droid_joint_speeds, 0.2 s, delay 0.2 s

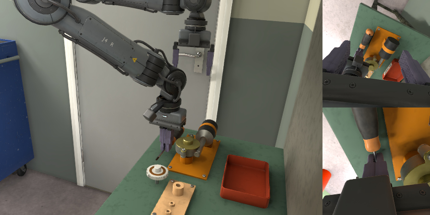R joints 4 -6 -51 54 1 -61 -37, 277 51 26, 0 0 -100, 100 -6 0, 5. L joints -25 -9 5 117 -12 -91 -72, 293 209 223, 3 -10 -99, 97 25 0, 94. Torso joints 773. Base. Camera 505 -635 461, -32 86 -40, 93 36 5

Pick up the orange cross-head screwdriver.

[-0.42, 0.24, 0.47, 0.73, -0.34, 0.30, -0.03, 1.00, 0.00, 0.00, 0.00, 0.00, 0.00, 0.00, 0.00, 0.00, 0.000, 0.000, 0.000, 0.00]
